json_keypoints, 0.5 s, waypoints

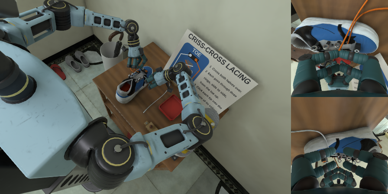R 482 -60 88, -24 60 -76, -95 -1 30, 14, tips 19 -15 109, 19 15 109, -19 15 109, -19 -15 109. L 493 20 111, -26 -49 -83, 96 -1 -29, 0, tips 19 5 109, 19 -6 109, -19 -5 109, -19 5 109. Base. Camera 87 -280 820, 38 21 -90, 63 -77 9
{"right": {"points": [510.9, -132.0, 179.8, 497.8, -59.9, 83.3, 465.5, -60.3, 93.4], "thumb": [18.6, -15.0, 109.1], "index": [18.6, 15.1, 108.5], "middle": [-18.6, 15.0, 109.3], "ring": [-18.6, -14.9, 109.3]}, "left": {"points": [524.3, 79.4, 211.0, 502.9, 19.9, 108.4, 483.8, 20.0, 114.3], "thumb": [18.6, 5.0, 108.8], "index": [18.6, -6.2, 108.8], "middle": [-18.6, -4.9, 108.6], "ring": [-18.6, 4.9, 108.6]}, "base": [0.0, 0.0, 0.000]}

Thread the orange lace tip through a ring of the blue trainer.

{"right": {"points": [509.3, -131.0, 176.3, 497.0, -58.9, 79.6, 464.1, -59.1, 89.7], "thumb": [18.6, -15.7, 109.0], "index": [18.6, 15.9, 108.9], "middle": [-18.6, 14.9, 109.4], "ring": [-18.6, -15.2, 108.6]}, "left": {"points": [519.5, 59.3, 207.7, 498.3, -0.5, 105.3, 479.2, -0.3, 111.2], "thumb": [18.6, 1.0, 105.8], "index": [18.6, 0.8, 103.8], "middle": [-18.6, 2.1, 103.6], "ring": [-18.6, -2.1, 103.7]}}
